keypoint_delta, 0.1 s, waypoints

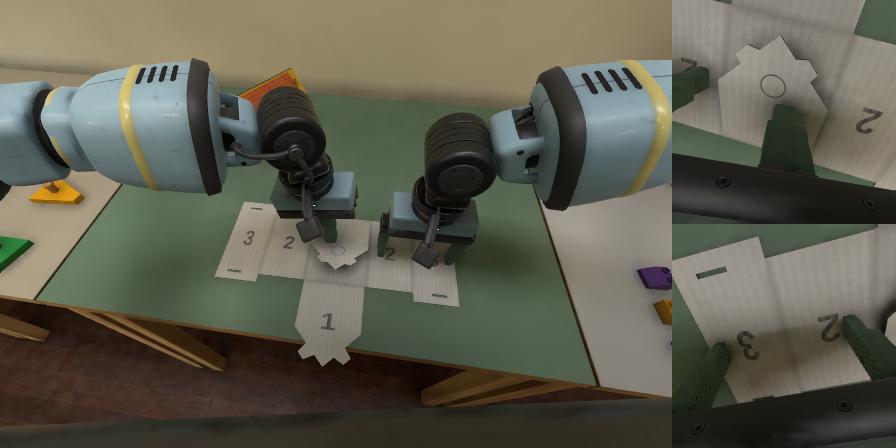R 132 427 242, 0 100 0, -99 0 14, 101. L -10 410 267, 20 98 -2, -97 20 14, 0. Base. Head -2 55. Camera 441, 0 82 57, 100 0 0

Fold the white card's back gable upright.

R500508501508498496500502500 L500475501496502500504500498 B500500500 E498499
